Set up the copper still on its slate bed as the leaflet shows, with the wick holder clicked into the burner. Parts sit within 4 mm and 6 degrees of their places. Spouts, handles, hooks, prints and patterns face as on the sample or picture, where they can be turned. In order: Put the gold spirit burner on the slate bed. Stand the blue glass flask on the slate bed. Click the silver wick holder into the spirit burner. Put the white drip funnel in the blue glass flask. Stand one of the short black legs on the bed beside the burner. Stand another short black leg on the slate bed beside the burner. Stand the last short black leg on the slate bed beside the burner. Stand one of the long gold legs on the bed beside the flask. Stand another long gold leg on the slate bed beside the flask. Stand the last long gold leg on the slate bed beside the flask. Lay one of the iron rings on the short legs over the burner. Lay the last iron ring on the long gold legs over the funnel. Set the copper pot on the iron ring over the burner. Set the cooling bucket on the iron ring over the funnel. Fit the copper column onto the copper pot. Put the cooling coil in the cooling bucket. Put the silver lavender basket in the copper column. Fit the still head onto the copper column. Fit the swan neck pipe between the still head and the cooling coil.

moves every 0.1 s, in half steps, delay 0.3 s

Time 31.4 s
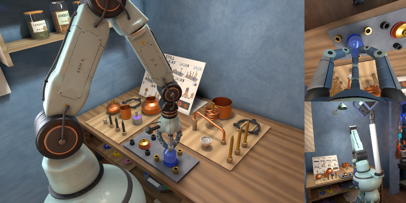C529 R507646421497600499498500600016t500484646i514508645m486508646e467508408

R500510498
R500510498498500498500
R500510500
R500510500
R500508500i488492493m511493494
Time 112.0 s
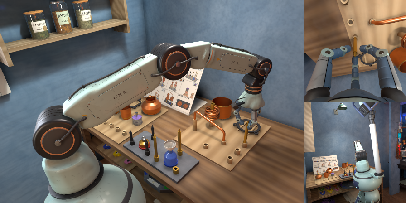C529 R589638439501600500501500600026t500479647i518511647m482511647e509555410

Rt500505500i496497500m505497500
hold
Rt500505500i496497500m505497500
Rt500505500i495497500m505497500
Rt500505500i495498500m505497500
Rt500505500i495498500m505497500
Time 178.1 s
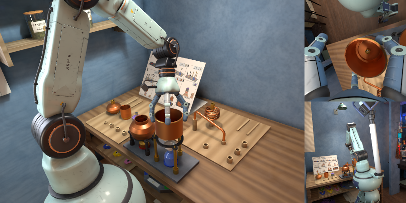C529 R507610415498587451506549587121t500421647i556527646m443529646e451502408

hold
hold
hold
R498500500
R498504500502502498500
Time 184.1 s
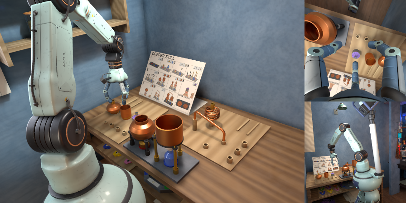C529 R452620478500599486446512584072t500455646i538522647m462522647e430506422

R502552588510484502500
R502558578510486500500
R502560555508490500500
R504556535506492499500
R505544517
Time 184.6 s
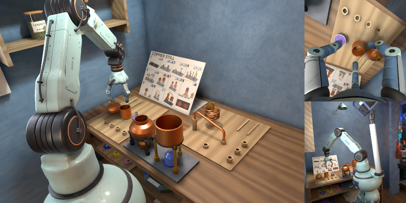C529 R450632504500600495431503573073t500455647i538522647m462522647e432519439

R503530507
R500516500
hold
R500500500
hold
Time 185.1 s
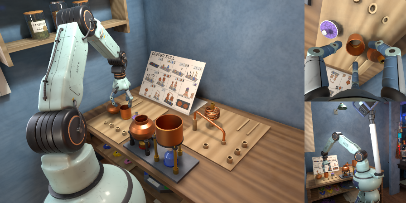C529 R450645513500600499427501568073t500455647i538522647m462522647e433528447

hold
R500502500
R500506502502500500500
R500510502
R502512502
R502512502
R500512502
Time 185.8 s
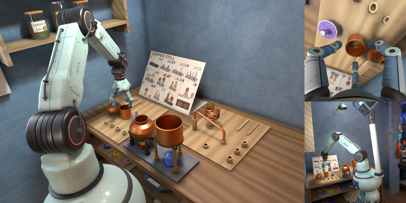C529 R450646513500600500427500569073t500455647i538522647m462522647e433529447

R500512502
R500512500502500500500
R500510500
R500510500
R500512500
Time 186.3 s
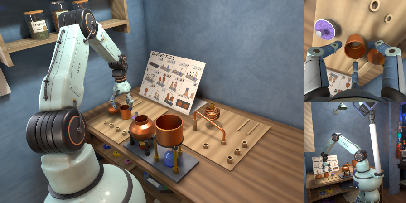C529 R450649513500600500427500569073t500455647i538522647m462522647e434531449

R500512500
R500512500
R500512500
R500508500
hold
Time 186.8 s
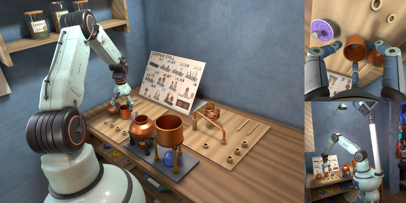C529 R450652514500600501427499569073t500455647i538522647m462522647e434532450

hold
Rt500505500i496497500m504497500
hold
Rt500505500i496497500m504497500
Rt500505500i495498500m504498500
Rt500505500i495498500m505498500
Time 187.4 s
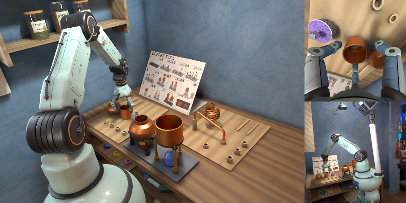C529 R450654514500600501427499569072t500456647i538522647m462522647e434533451

Rt500505500i495498500m505498500
Rt500500499i499499500m505497500
Rt500499500m504497500
Rt500504499i496497499m503498499
Rt500510498i490494497m508496497
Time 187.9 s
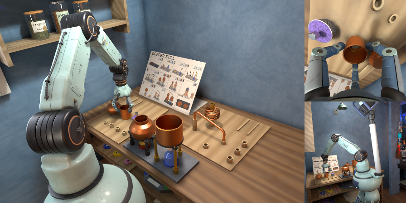C529 R450654514500600501427499569058t500463647i532519647m469518647e434533450

Rt500514497i485491495m513493496
Ri485491495m513492496
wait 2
R500482500
R500462498500502500500
R503438493500504500500
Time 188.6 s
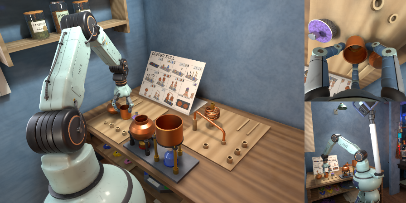C529 R450654514500600501427499569054t500464647i531519647m471517646e434533451

R507422485500506500500
R517420463498508500500
R528424440498512502500
R537440423500514502500
R541452412500514500500
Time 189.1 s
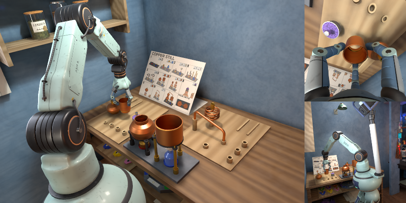C529 R451640511500600501430499571054t500464647i531519647m471517646e434526445

R541452412498514500500
R540448416498516500500
R541442414498516500500
R540442416498516500500
R540444416498516500500i486489495m513493495
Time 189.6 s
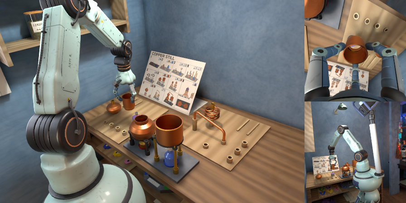C529 R461624489500600501439499580054t500464647i531519647m471517646e435510427

R538448416498514500500
R537460411498512500500
R535476413498510500500
R528496424498508500500
R520512439498506500500
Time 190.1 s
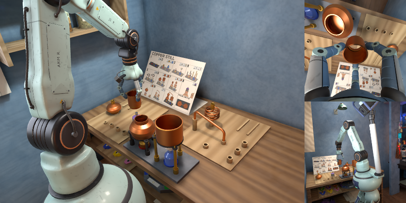C529 R472610466500600501451499587054t500464647i531518647m472517646e433499407

R511518461
R506518477
R504512491498500500500
Ri485491495m511492496
hold
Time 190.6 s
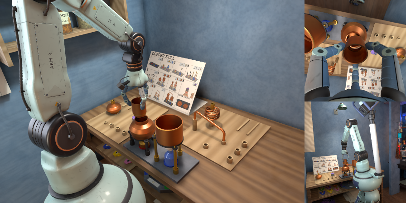C529 R478611449500600501456499590054t500464647i532518647m472517646e431496398

hold
hold
R500502500
R500506500498500500500
R502508502498500498500
R502510502
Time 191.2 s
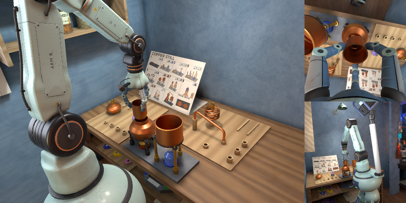C529 R478612449500600500456500590054t500464647i531518647m471517646e432496398

R500510500
R500510500
R500510500
R500510500
R500510500
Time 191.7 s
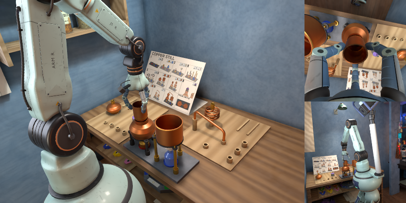C529 R478614449501600499456501590054t500464647i531518647m471517646e433496400

R500510500
R500508500i486489495
hold
hold
hold
